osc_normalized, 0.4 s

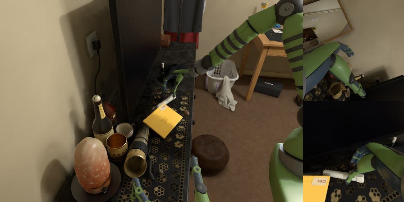R 628 -482 66, 40 44 -81, 80 -60 7, 54, tips 15 5 146, 23 75 144, 6 74 144. L 564 172 300, 58 -81 12, -81 -58 2, 118, tips 15 27 141, 23 -110 144, 6 -110 144. Camera 545 422 680, 16 -78 -60, -98 -19 -1

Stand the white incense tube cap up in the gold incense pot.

[0.006, 0.047, -0.202, 0.001, 0.002, 0.012, 0.32, 0.001, 0.036, 0.009, 0.000, -0.050, 0.000, 0.000, -0.042, 0.000, 0.000, 0.000, 0.000, 0.000, 0.000, 0.000, -1.00, 0.000, 0.000, 0.000, 0.000, 0.000, 0.000, 0.000, 0.000, 0.000]
